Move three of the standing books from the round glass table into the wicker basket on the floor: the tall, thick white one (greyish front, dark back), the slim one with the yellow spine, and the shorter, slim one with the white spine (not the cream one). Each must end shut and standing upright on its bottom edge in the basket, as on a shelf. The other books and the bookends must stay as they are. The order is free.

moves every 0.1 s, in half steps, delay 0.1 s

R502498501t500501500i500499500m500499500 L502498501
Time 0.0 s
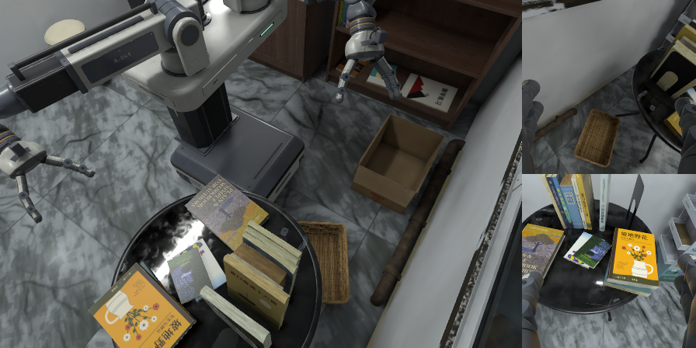C559 R374665344565557449448484416126t500425646i512574647m488574647e354630391 L559653398506557418403485482126t500575645i512426647m488426647e538622467

R509496497502500501500t500509500i500491500m500491500 L504498505
R522494488503500502500t500512500i500488500m500488500 L511498509500498500500
R539490477505500503500t500511500i500489500m500489500 L517498514500496500500
R551488469507498504500t500508499i500490499m500490499 L524498518500494500500
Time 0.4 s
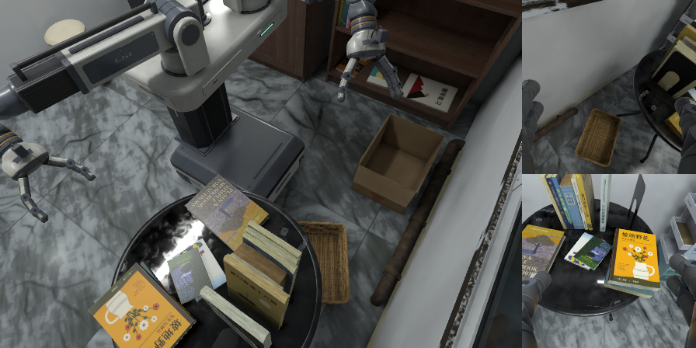C559 R377664342565558450449485416112t500435646i512564647m488564647e356629389 L560653399507557418403485481126t500575645i512426647m488426647e539622467

R566488462508498505500t500507500i500489500m500489500 L531498525500492500500
R578488453511500505500t500506500i500489500m500489500 L538498530500490500500
R586486449512500508500t500506500i500488500m500488500 L542498535500490500500
R588486445513500509500t500507500i500489500m500489500 L545498537500488500500
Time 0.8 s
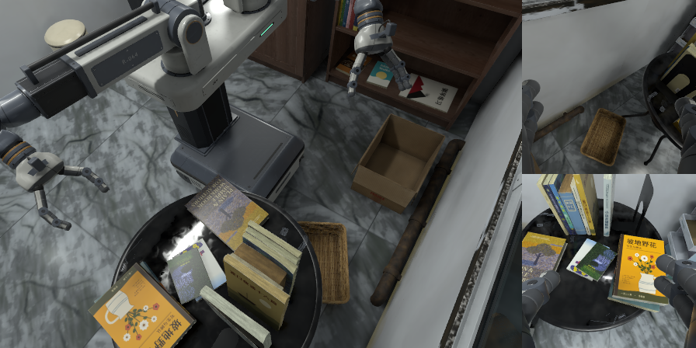C559 R392662333562564456450490414092t500443646i512552647m488552647e368625381 L567653405512557419404485475126t500575645i512426647m488426647e541622471

R591488445512500508500t500508500i500489500m500489500 L548498541500488500500
R591490445511502509500t500508500i500490500m500490500 L548498541500488500500
R590492446511502509500t500508500i500495500m500495500 L548498541500488500500
R590492446511502509500t500509500i500495500m500495500 L546500542500488500500
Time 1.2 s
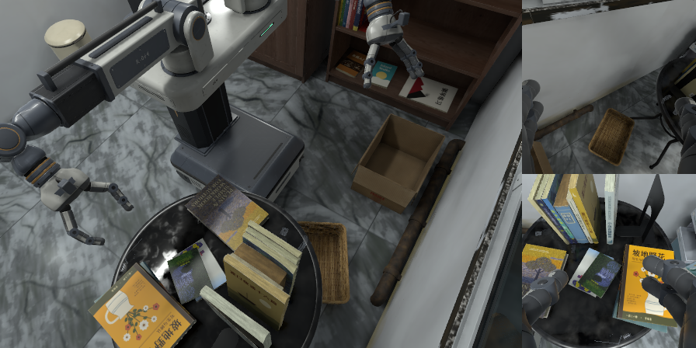C559 R412661321557573462450494414071t500452646i512539647m488539647e386619368 L578653413519557420407485467126t500575645i512426647m488426647e546622477

R590494446510504511500t500509500 L544500543500486500500
R590496446510504511500t500498500i500499500m500499500 L544498543500486500500
R590498446510504511500t500505499i500493499m500493499 L544498543500488500500
R591500445508504510500t500504500i500499500m500499500 L543498545500488500500
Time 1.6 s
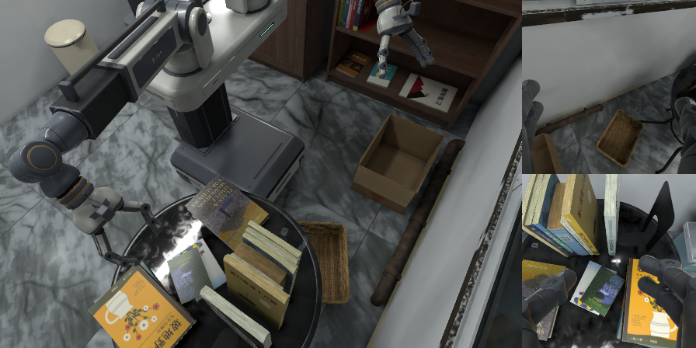C559 R431660309550580467449497414062t500458646i512536647m488536647e405615354 L588653422527557422410485458126t500575645i512426647m488426647e550622483

R591500445507504512500t500507499i500496499m500496499 L543498545501488498500
R590502446507506512500t500503500i500503500m500503500 L543498545501488498500
R589502448507506512500 L539498542500488500500
R585504450507506512500 L533498541500490500500
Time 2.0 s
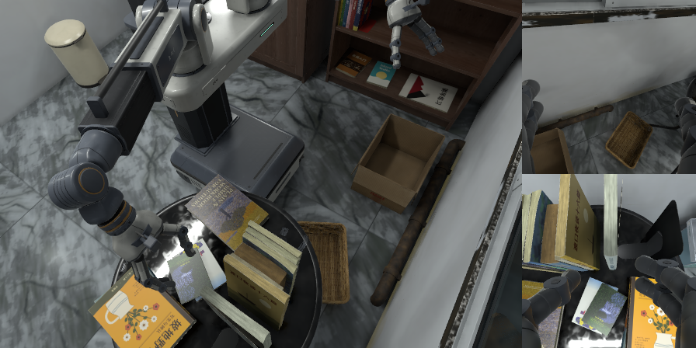C559 R451661296542586471446498416053t500463645i512534646m488534646e425612341 L597653432534557425414485450126t500575645i512426647m488426647e554622489

R573504457503504509500 L528498535500492500500
R559504464502504508500 L523498527500492500500
R544504474501504506500 L516498520500494500500
R534502481502502504500 L512498515500496500500
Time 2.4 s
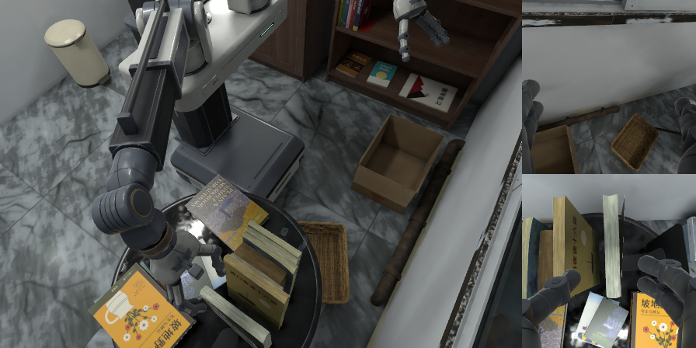C559 R466663287534590472443496418056t500463645i512536646m488536646e442611330 L603653439538557427418485445126t500575645i512426647m488426647e557622493

R521500490501502503500 L506498509
L501498506
hold
R499496502
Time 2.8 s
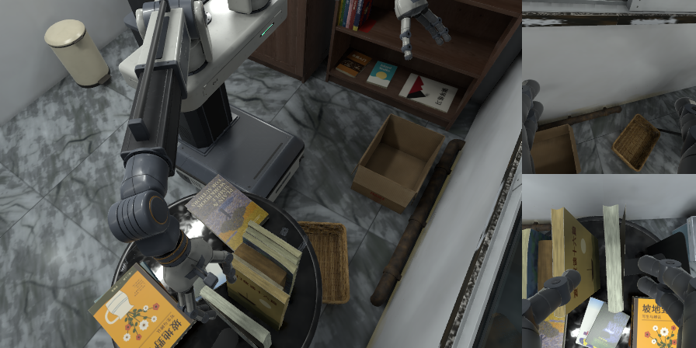C559 R469664285532591473442496418056t500463645i512536646m488536646e448611327 L604653440539557427418485444126t500575645i512426647m488426647e558622495

hold
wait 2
R498494503 L499494502
hold
hold
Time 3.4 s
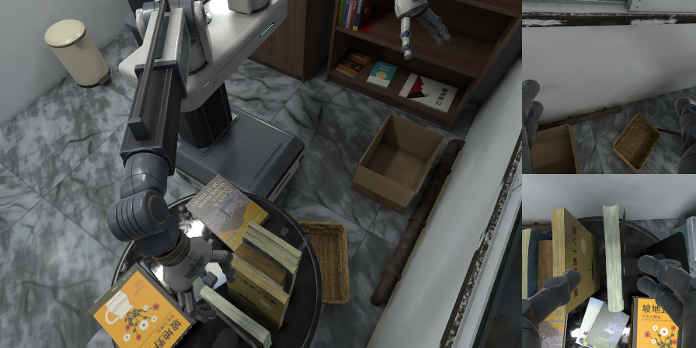C559 R469663285532591472442496419056t500463645i512536646m488536646e447611327 L604653440539557427418485444126t500575645i512426647m488426647e558622495

hold
R502510497t500504500i500496500m500496500
R503526492t500506500
R503544488t500503500i500497500m500497500
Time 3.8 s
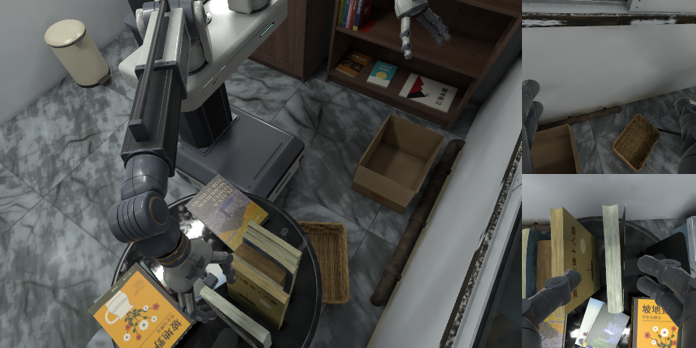C559 R470665285532591472442496419053t500465645i512535646m488535646e448612327 L604653440539557427418485444126t500575645i512426647m488426647e558622495

R504554486500502500500t500505499i500496499m500496499
R504554486t500512497i500490498m500490498
R505550489t500502500i500499500m500499500
R507548493t500507499i500495500m500495500
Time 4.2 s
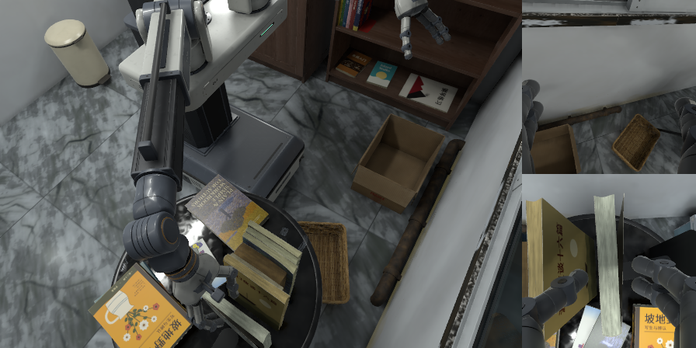C559 R470677281532591472441496419037t500474644i512528645m488528645e448621324 L604653440539557427418485444126t500575645i512426647m488426647e558622495

R507544493t500495501i500502501m500502501
R506536494t500496501i500501501m500501501
R505524496
R502512501
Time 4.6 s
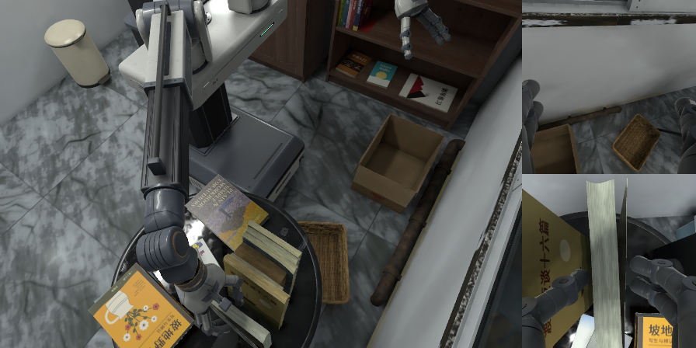C559 R472686280532591472442496419041t500471645i512529646m488529646e450630322 L604653440539557427418485444126t500575645i512426647m488426647e558622495

hold
hold
Rt500504500i500496500m500496500
Rt500505500i500495500m500495500
Ri500495500m500495500
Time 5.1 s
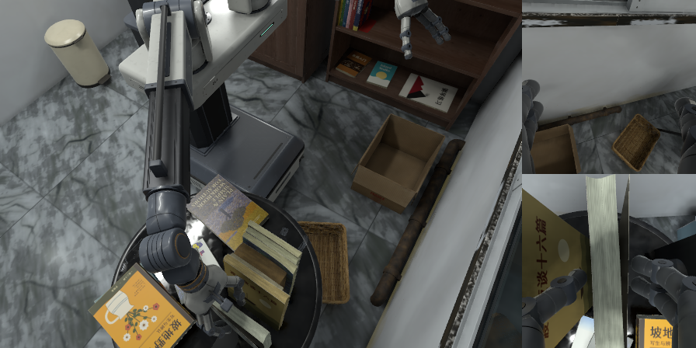C559 R472687280532591472442496419042t500470645i512529647m488529647e450631322 L604653440539557427418485444126t500575645i512426647m488426647e558622495

Rt500505500i500495500m500495500
Rt500505500i500495500m500495500
Rt500505500i500495500m500495500
Rt500505500i500495500m500495500
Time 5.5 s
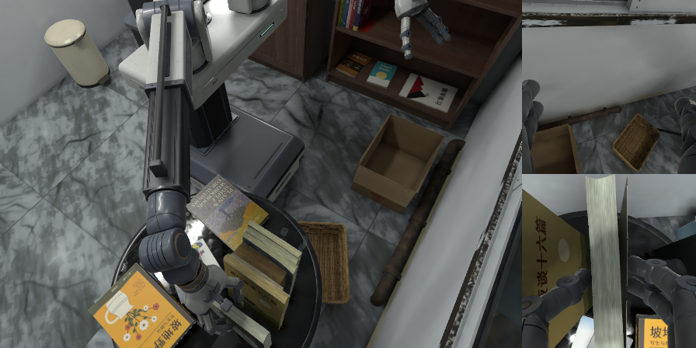C559 R472687280532591472442496419029t500477645i512523647m488523647e450631322 L604653440539557427418485444126t500575645i512426647m488426647e558622495

Rt500499500i500495500m500495500
Rt500499500i500495500m500495500
Ri500495500m500495500
Ri500494500m500498500
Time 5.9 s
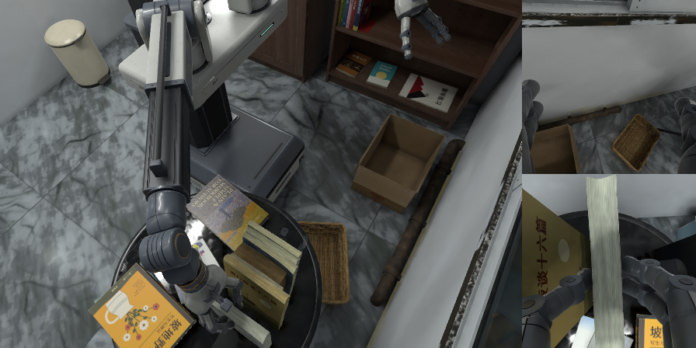C559 R472687280532591472442496419023t500478646i512518647m488518647e450631322 L604653440539557427418485444126t500575645i512426647m488426647e558622495

Rt500501500i500499500
Rt500511496i500494497m500493497
Rt500520492i500487494m500486494
R500496500t500526489i500482492m500481492
R499486502t500524489i500482492
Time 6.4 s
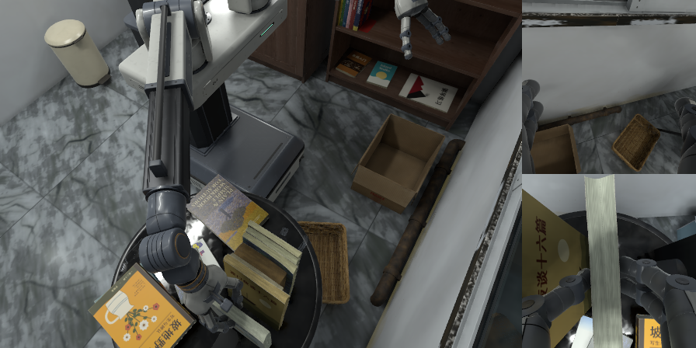C559 R472687280532591472442496419019t500479645i512515646m488515646e450631322 L604653440539557427418485444126t500575645i512426647m488426647e558622495

R501472503t500523490
R501456503m500481492
R499446504i500481492
R498440503
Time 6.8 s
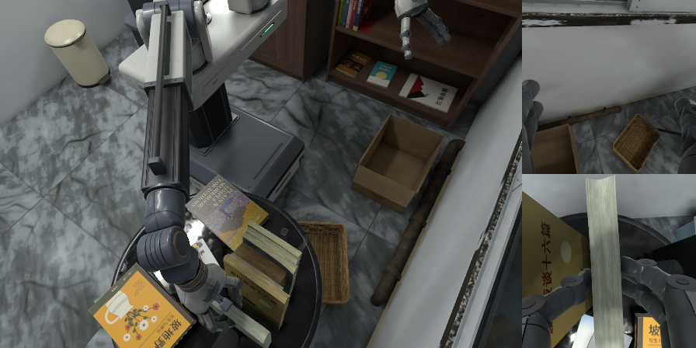C559 R472684280532591472442496419018t500480645i512515646m488515646e450628322 L604653440539557428418485444126t500575645i512426647m488426647e558622495

R498444503
R497458501
R499470502
R498480503
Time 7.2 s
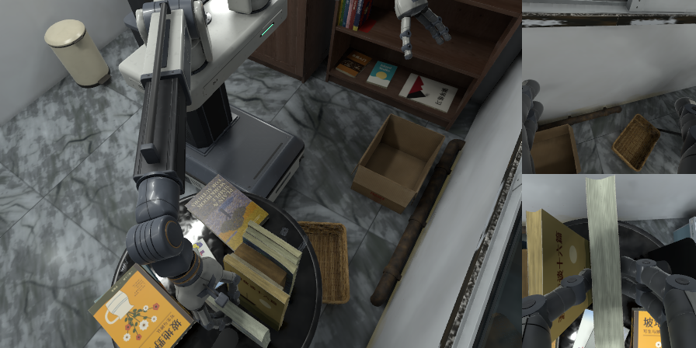C559 R472674279532591472442496419018t500480645i512515646m488515646e450620322 L604653440539557428418485444126t500575645i512426647m488426647e558622495

hold
hold
hold
R499478502
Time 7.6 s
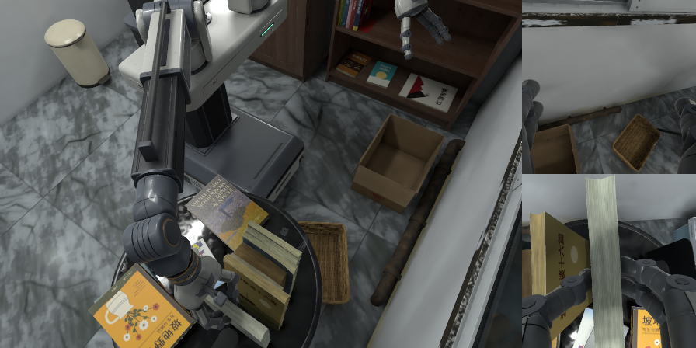C559 R472672280532591472441496419018t500480645i512515647m488515646e450619322 L604653440539557428418485444126t500575645i512426647m488426647e558622495

R499458502
R498438503
R499424504
R501406506
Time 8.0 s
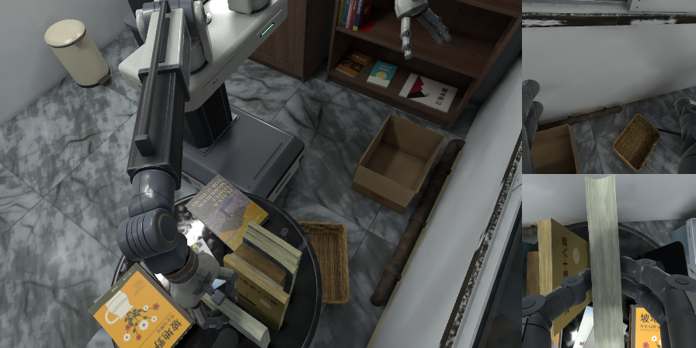C559 R472666279532591472441496419018t500480645i512515646m488515646e450613321 L604653440539557428418485444126t500575645i512426647m488426647e558622495

R503392509
R506386516
R510388521
R514390526501500498500
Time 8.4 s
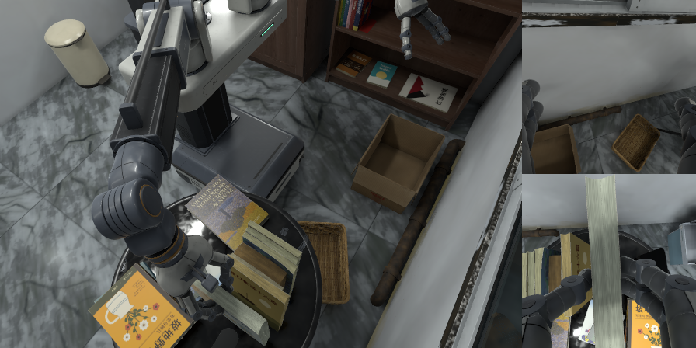C559 R473645281532591472441496419018t500480645i512515647m488515646e451595322 L604653440539557428418485444126t500575645i512426647m488426647e558622495

R518392531
R529404547500504500500
R541422565500508500500
R551450579500512500500
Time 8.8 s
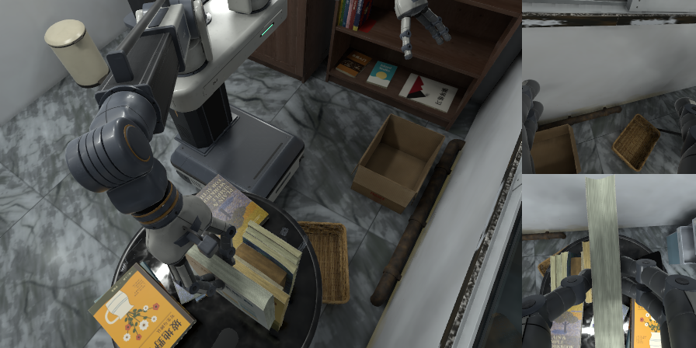C559 R478624287532591472440496420018t500480645i512515646m488515646e455577328 L604653440539557428418485444126t500575645i512426647m488426647e558622495

R557476588500516500500
R560490592501516498500
R561494593501516498500
R560494592500518500500
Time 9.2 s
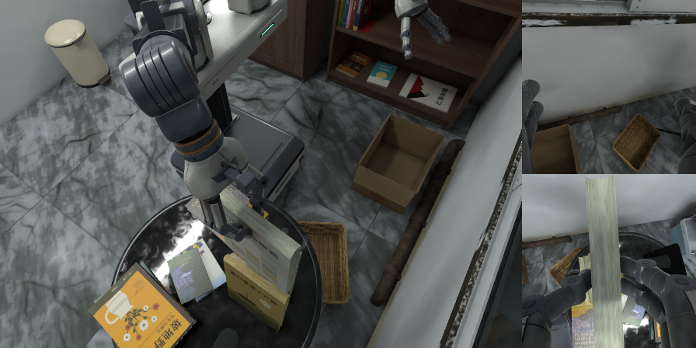C559 R490618305529591469432496427018t500480645i512515647m488515646e466573346 L604653440539557428418485444126t500575645i512426647m488426647e558622495

R561496590500518500500
R565502588500518500500
R567508584500522500500
R572520573501526498500
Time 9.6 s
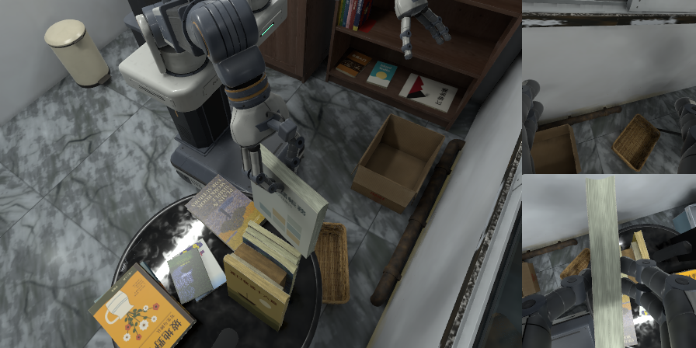C559 R504619324524591465423496437018t500480645i512515647m488515646e480575366 L604653440539557428418485444126t500575645i512426647m488426647e558622495

R577532562501530498500
R580544550501534498500
R581550541500536500500
R580554535500536500500
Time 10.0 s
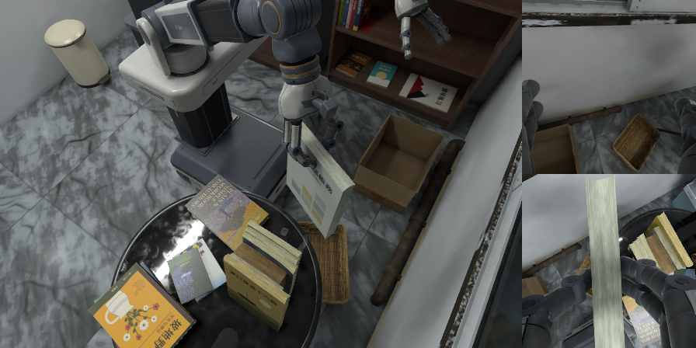C559 R520627337516591461410496456018t500480645i512515647m488515646e497582379 L604653440539557428418485444126t500575645i512426647m488426647e558622495

R578556534501536498500
R573560531501536498500
R570566529500534500500
R563576524500528500500
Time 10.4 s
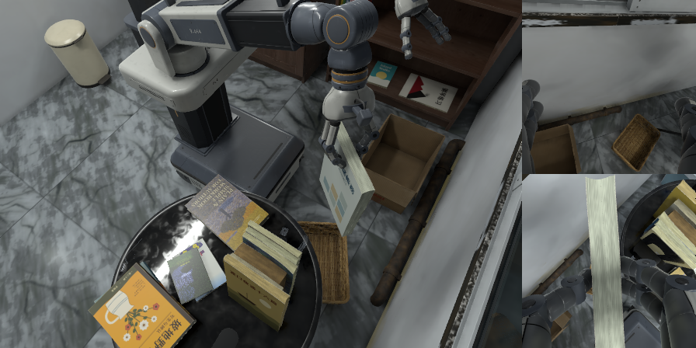C559 R537641344504591458402496482018t500480645i512515647m488515646e517593386 L604653440539557428418485444126t500575645i512426647m488426647e558622495

R555582522501524498500
R547586516501520498500
R538590511500516500500
R532594506498512499500
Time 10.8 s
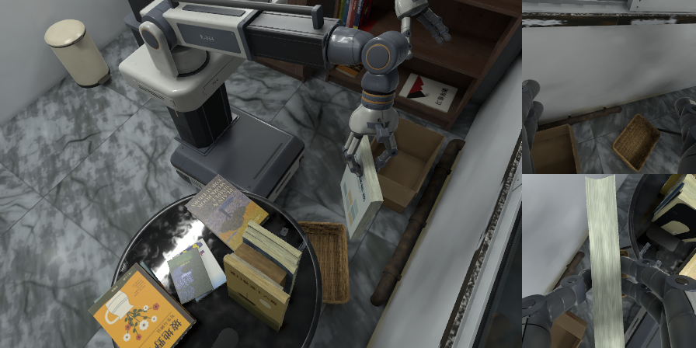C559 R550660348496591458400496501018t500480645i512515647m488515646e532609388 L604653440539557428418485444126t500575645i512426647m488426647e558622495

R526596505498510499500
R521596501500506500500
R516596498501504498500
R509598497
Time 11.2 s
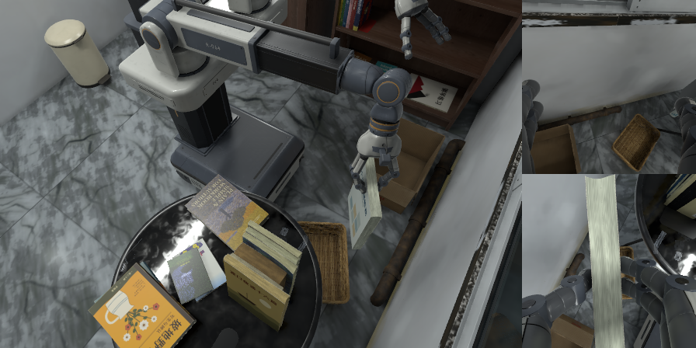C559 R556683349492590458400496509018t500480645i512515647m488515646e540628388 L604653440539557427418485444126t500575645i512426647m488426647e558622495

R508598495
R506598494
R506598494
R508596495
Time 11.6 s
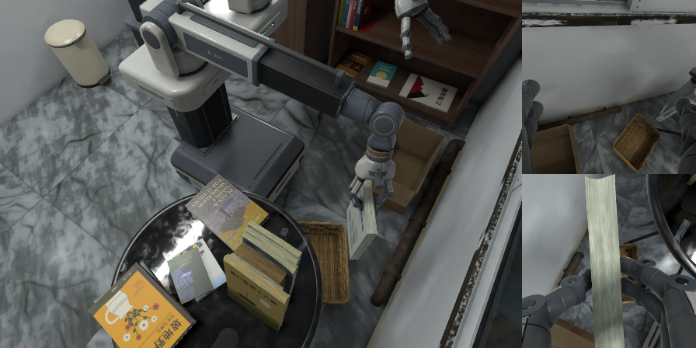C559 R558706347493591459401496510018t500480645i512515647m488515646e542647387 L604653440539557427418485444126t500575645i512426647m488426647e558622495

R508590495
R505576496
R502560497
R501542498
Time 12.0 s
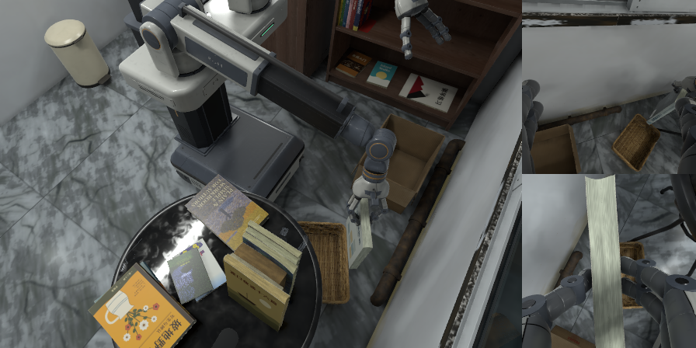C559 R560727346493591459401496510018t500480645i512515647m488515646e544665385 L604653440539557427418485444126t500575645i512426647m488426647e558622495

R503524499
R502508501
hold
hold
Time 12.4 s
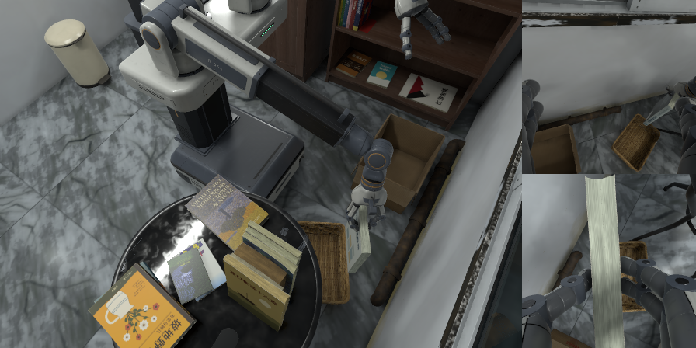C559 R561735345493591459401497510018t500480645i512515647m488515646e545672384 L604653440539557427418485444126t500575645i512426647m488426647e558622495

hold
R499494502 L499500502
R499500502e502504501 L499506502e500508500
R499510502e501514503 L499514502e498518499
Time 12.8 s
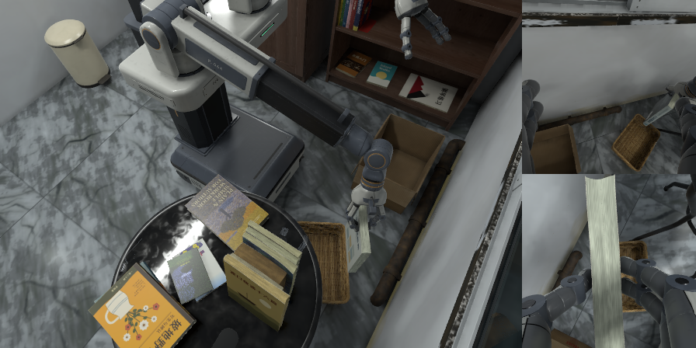C559 R561735345493591459401497509018t500480645i512515647m488515646e545672384 L604653440539557427418485444126t500575645i512426647m488426647e558622495

R499520502e502524501 L499524502e498528499
R499528502e502532501 L499532502e500534500
R499534502e502538501 L497538501e497542501
R499542502e502546501 L496546502e497548501
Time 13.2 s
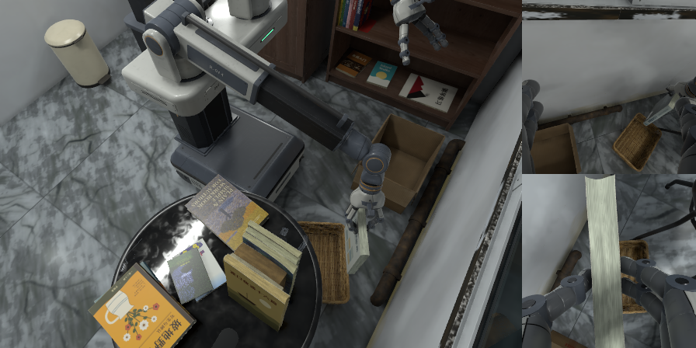C559 R561741345493591459401497509018t500480645i512515647m488515646e545677384 L604659440539557428418485444126t500575645i512426647m488426647e558628495

R499548502e502552501 L498552503e497554501
R499544502e502546501 L499548502e500550500
R499540502e502544501 L499544502e498546499
R499536502e502542501 L497542501e498544499
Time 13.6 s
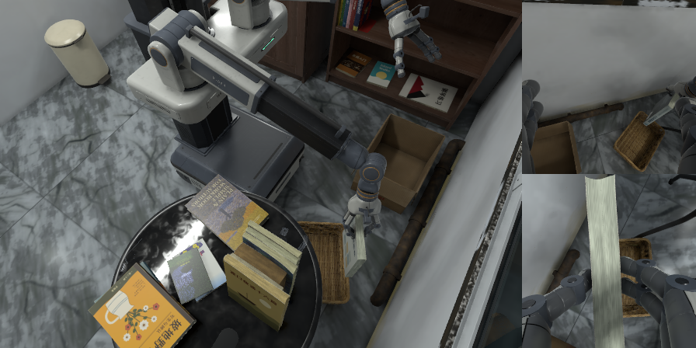C559 R561752345493591459401496509018t500480645i512515647m488515646e545688384 L604670440539557427418485444126t500575645i512426647m488426647e558639495

R499538502e502542501 L499544502e498546499
R499538502e502542501 L499542502e498546499
R499538502e502544501 L499542502e500546500
R499538502e502542501 L499542502e498546499
